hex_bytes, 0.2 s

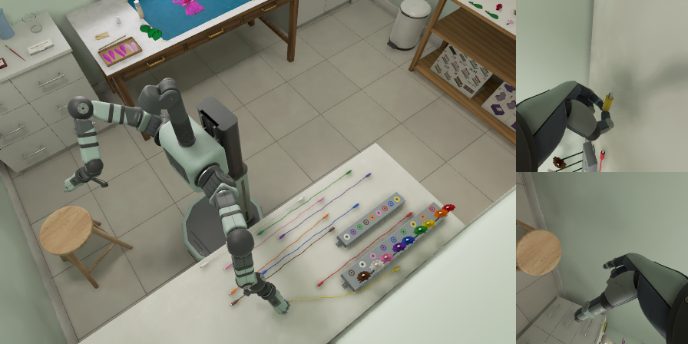R -854 1402 769, -44 77 47, -73 -1 -68, 61, tips 13 -11 103, 13 89 104, 5 36 63, -9 34 55. L 69 1539 277, 45 86 23, -44 -1 90, 0, tips 14 -30 90, 16 -45 91, 6 -37 55, -8 -36 48. Base. Camera 1570, -2 86 50, 100 3 0

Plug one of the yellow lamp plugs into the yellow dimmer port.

8008008008008008003E58008008008008008008008008008008008009B99506F584780485DFFF800800800800800800800800800800800800800800800
